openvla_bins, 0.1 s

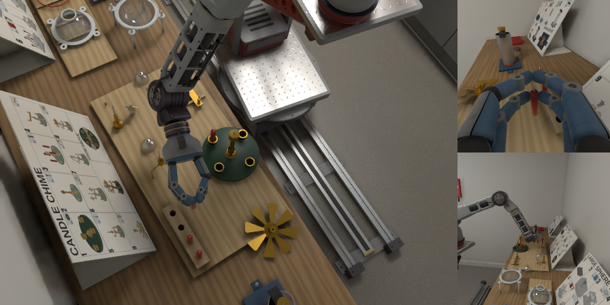R -81 106 1060, 25 96 -10, -96 23 -17, 0, tips 18 -8 146, 18 5 146, -18 13 147, -18 -12 147. Base. Camera 1143, 7 -39 -92

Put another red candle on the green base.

136 115 133 129 115 101 0 128 128 128 128 128 128 128 128 128 128 128 128 128 128 128
